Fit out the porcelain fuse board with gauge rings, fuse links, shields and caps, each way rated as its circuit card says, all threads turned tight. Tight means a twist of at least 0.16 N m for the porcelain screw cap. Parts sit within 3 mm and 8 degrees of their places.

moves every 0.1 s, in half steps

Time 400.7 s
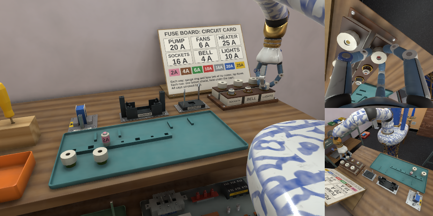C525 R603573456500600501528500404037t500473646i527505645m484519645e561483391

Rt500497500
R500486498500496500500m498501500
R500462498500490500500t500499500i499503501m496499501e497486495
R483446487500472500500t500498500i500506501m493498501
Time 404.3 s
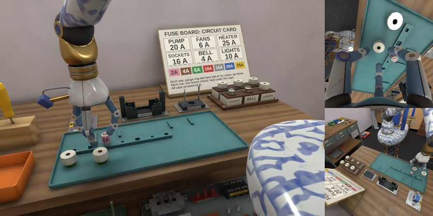C525 R457570366501600500490500600048t500468647i527516647m473516646e514465325

R500514500
hold
hold
hold
hold
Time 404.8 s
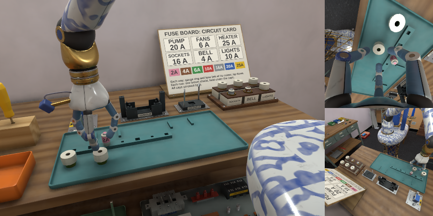C525 R457572366500600500488500599048t500468647i527516647m473516646e513465326

hold
R500518502e491512496
R500536502
R500540500
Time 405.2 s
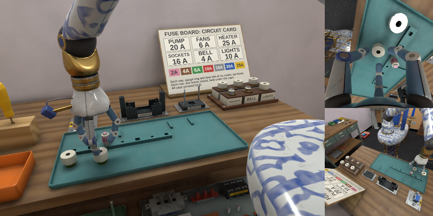C525 R457577366500600500488500599048t500468647i527516647m473516646e512467325

R500534500t500504500i497498500m502499500
R500526500t500506500i495497500m504497500
R500520500
R502510500t500506500i495497500m504497500
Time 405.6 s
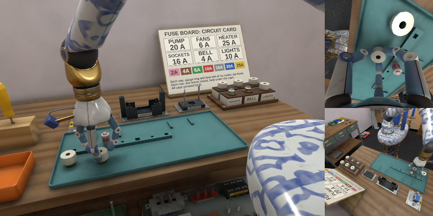C525 R457582367500600500488500599038t500473647i523513647m476514646e510471326

Rt500506500i495497500m504498500
R500500500t500506500i495497500m504498500
Rt500502499i498499499m501499499
Rt500509496i490494495m510494496
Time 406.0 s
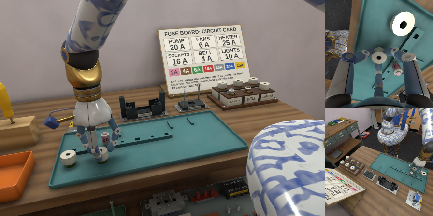C525 R458582366500600500488500599034t500476648i521512647m477513647e510471326

R500496500t500516492i481489489m519489490
R500486500500498500500t500520490i476485485m525486486
R502466500500492500500i477486486
R505446503500482500500
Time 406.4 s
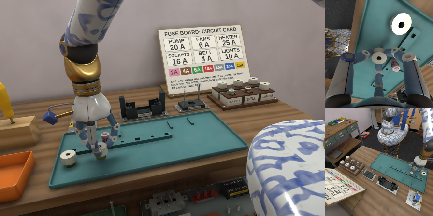C525 R457579366500600500485500599031t500478646i520512646m478512646e511469326

R519426512500464500500
R537414527500448500500
R558422540500444500500
R575436551500446500500
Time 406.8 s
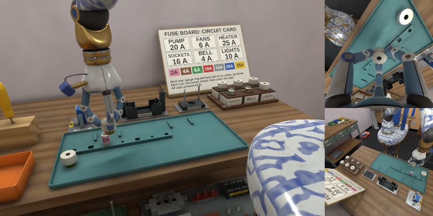C525 R466562373499600500451499587031t500478646i520512646m478512646e520457329

R585454559500450500500
R590470562500454498500
R594482563500460498500
R594490563500462498500e543476529
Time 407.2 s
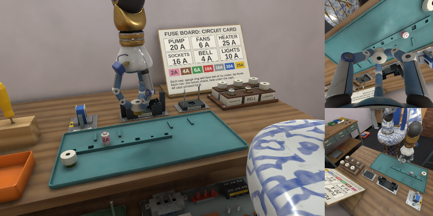C525 R485556385499600500426500567031t500478646i520512646m479512646e532447336

R595494565500462500500
R593498565500462500500
R595500565500462500500
R594500563502460498500
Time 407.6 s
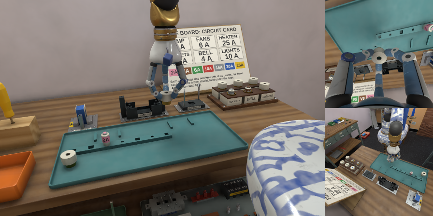C525 R505555398499600500410500544031t500478646i520512646m479512646e542443343

R592500563502460498500
R592498563500460500500
R595498565500460500500
R595498565500460500500
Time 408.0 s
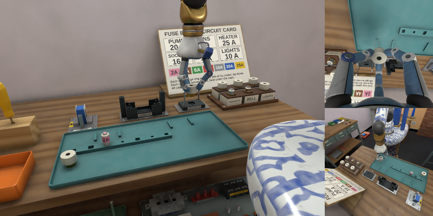C525 R525555412500600500401500516031t500478646i520512646m479512646e551442351

R593500565502460500500
R593500565502460500500
R592498563502460500500
R592498563500460500500e535512537
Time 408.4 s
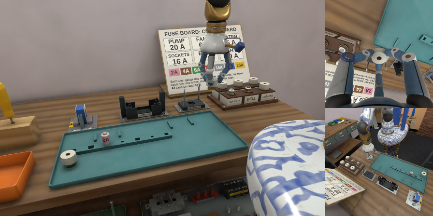C525 R542555423500600500400500491031t500478646i520512646m478512646e560443359

R595500565500464500500
R593500565502470500500
R595500565502472500500
R594502563502470500500
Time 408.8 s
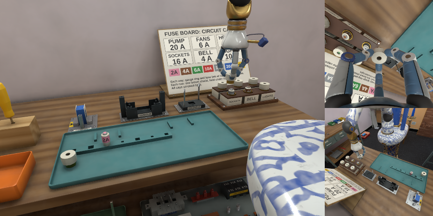C525 R562555436500600500406500467031t500478646i520512646m478512646e568447368

R592506563502466500500
R590510562502462500500
R580516554502458500500
R563522543502456500500
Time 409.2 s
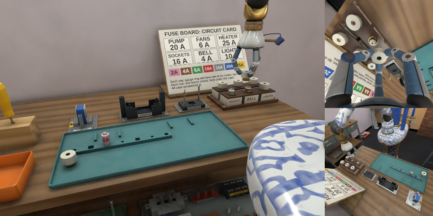C525 R582558450500600500420500439031t500478646i520512646m478512646e579454377

R537522527502464500500
R515520511502476500500
R502514502502488500500
R500510500
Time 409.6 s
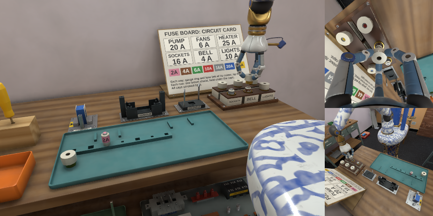C525 R586562452500600500431500428031t500478646i520512646m478512646e583458381

hold
hold
hold
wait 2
R500514500
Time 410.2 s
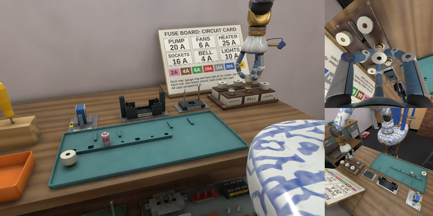C525 R586563452500600500431500428031t500478646i520512646m478512646e583459381

R500526498
R500532498
R500528500
R500524500
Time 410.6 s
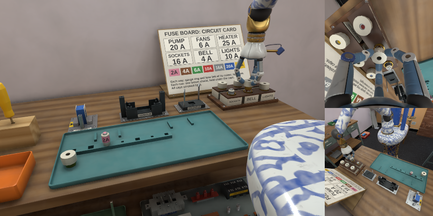C525 R586569452500600500431500428031t500478646i520512646m479512646e583461383

R500518500
R500510500
R500502500i478485487
hold
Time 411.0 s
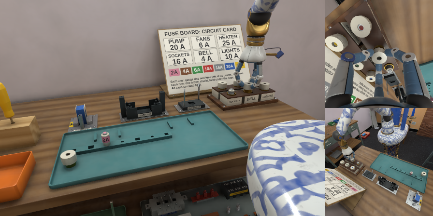C525 R586571452500600500431500428031t500478646i520512646m479513646e583462384

hold
R500500500500544500500
R500502500498590500500e467504501
R498502500498612500500
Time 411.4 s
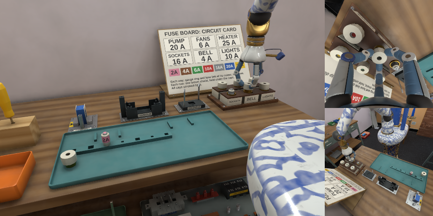C525 R586571452500600500412500452031t500478646i520511646m479513646e580462384

R498502500498614500500
R498502500500614500500
R500502500500614500500t500518492i476487487
R500504500498614500500
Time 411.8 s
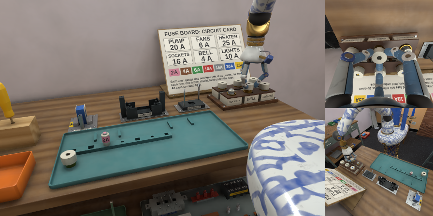C525 R586571452500600501409500542031t500478646i521511646m480513646e573463384

R500504500498614500500e466514502
R498504500498612500500
R498504500498612500500
R500504500498614500500i475488486m522485487
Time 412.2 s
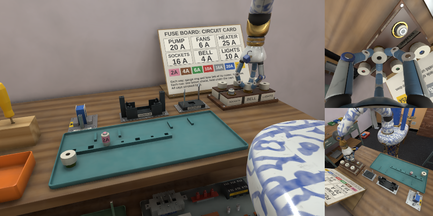C525 R586571452500600500468500595031t500478646i521511646m480513645e567466384

R500504500498614498500
R500504500498614498500e466520502
R500504500498614500500
R500506500500614500500
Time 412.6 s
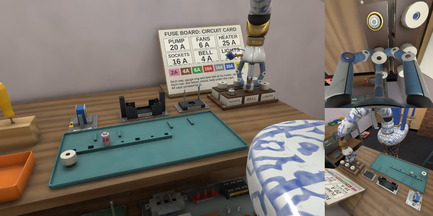C525 R586571452500600500548500588031t500478646i521511646m479512645e561469384

R502506500498614498500
R502506500498612498500
R502506500498614498500e472524502
R502506498498614498500
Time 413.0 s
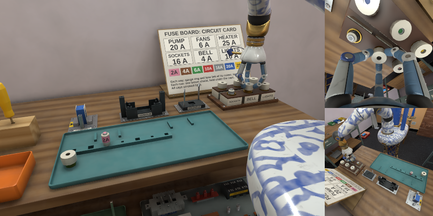C525 R585571452500600500597500525031t500478646i521511646m479512645e555473385

R502506498498614498500
R502506498498614498500
R502506498498614498500t500514494i481491491m517489491e476526503
R502506498498614498500t500505499i493497498m506496498
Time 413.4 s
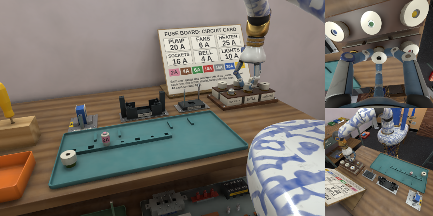C525 R586571453500600501584500446031t500477646i521511646m479512646e551477385

R502506498498606498500t500499500i500501500m499500500
R501506496498568500500t500499500i501501500m499501500
Rt500499500i501501500m499501500
R502506498498504500500t500498500i501501500m498501500
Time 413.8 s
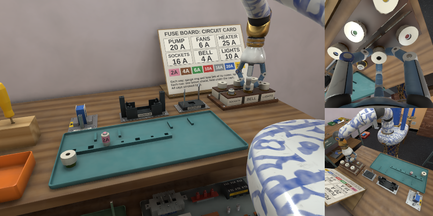C525 R585571452500600501556501417036t500475647i523512646m478513646e549480385

Rt500495500i503503500m496502500
Rt500494499i504504500
Ri503503500
R500498500500480500500t500498500m498500501
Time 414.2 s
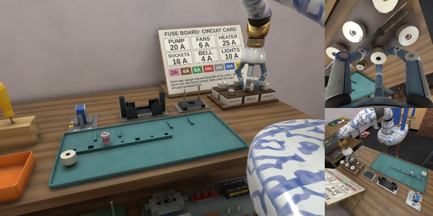C525 R586572452500600500557500418045t500469646i526515646m474515646e549480385

R500498500502436500500e504494499
R500498500502402502500
R500500500502388502500t500501500
R500500500502386502500
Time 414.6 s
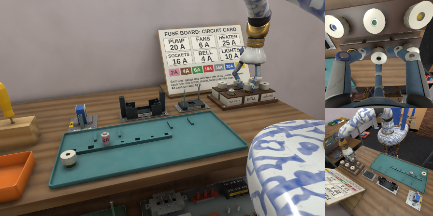C525 R586572452500600500596500473046t500469647i527516646m473515647e551477385

R500498500502386502500
R500498500502386500500e518482500
R500498500502386500500
R500498500500386502500
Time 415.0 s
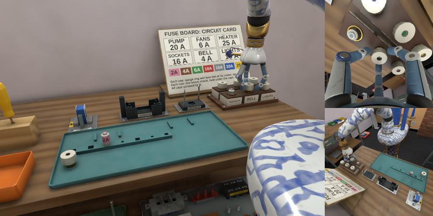C525 R585572452500600500585499553045t500469646i527516646m473515647e555473385

R502498500500388502500
R500498500502388502500e522486499
R498498500502386502500
R500498500502386500500
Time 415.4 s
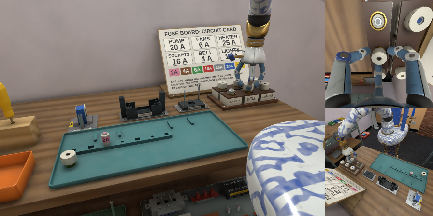C525 R586571452500600500520500598045t500469646i527516646m473515647e561469384

R502498502502388500500
R500500500500388500500
R500498500500388500500
R500498500502386502500e527488500
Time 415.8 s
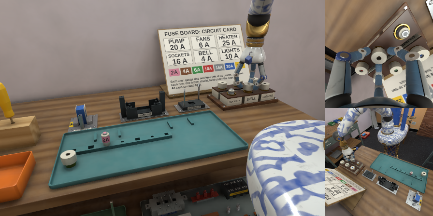C525 R586572452500600500442500582045t500469646i527516646m473515647e567466384

R500498500502386502500
R500498500500386500500
R502500502500388500500
R502498500502388500500
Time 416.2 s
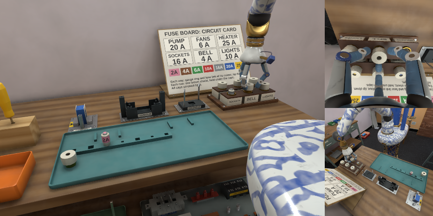C525 R586572452500600500403500523045t500469646i527516646m473515647e574464384

R500498500502388500500
R500498500502386500500t500505500i496498500m505498500
R500500502500386500500e529498500
R502498500500408500500i496497500m505498500
